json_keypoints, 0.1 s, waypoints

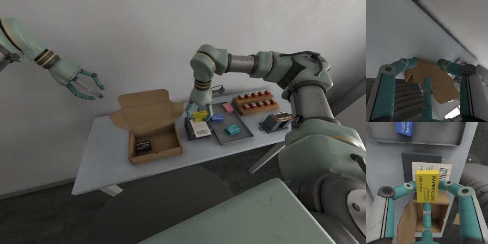R 448 -234 149, 0 -1 -100, -84 54 -1, 47, tips 0 -31 147, 28 16 146, -27 15 146. L 640 162 239, 0 -45 -89, 83 -49 25, 50, tips 0 33 147, 29 -16 147, -28 -16 147. Base. Head -20 48. Camera 100 -28 545, 62 -23 -75, -35 -94 0
{"right": {"points": [447.3, -232.9, 269.1, 475.8, -252.0, 149.3, 419.7, -215.6, 148.8], "thumb": [0.0, -31.5, 146.6], "index": [27.6, 16.3, 146.3], "middle": [-26.6, 15.5, 145.7]}, "left": {"points": [639.4, 216.3, 345.9, 668.6, 144.9, 247.6, 610.5, 179.3, 230.1], "thumb": [0.0, 32.9, 146.8], "index": [28.5, -16.4, 146.7], "middle": [-28.4, -16.4, 146.6]}, "base": [0.0, 0.0, 0.000], "head": [-0.356, 0.837]}

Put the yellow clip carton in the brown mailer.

{"right": {"points": [425.7, -123.1, 247.8, 448.4, -136.8, 127.8, 403.0, -110.2, 127.7], "thumb": [0.0, -22.8, 144.2], "index": [17.7, 7.3, 142.3], "middle": [-17.8, 10.5, 142.6]}, "left": {"points": [639.4, 216.3, 345.9, 668.7, 144.5, 247.9, 610.4, 179.2, 230.1], "thumb": [0.0, 33.1, 147.1], "index": [28.8, -16.5, 146.7], "middle": [-28.7, -16.6, 146.7]}, "base": [0.2, 0.2, 0.000], "head": [-0.351, 0.837]}
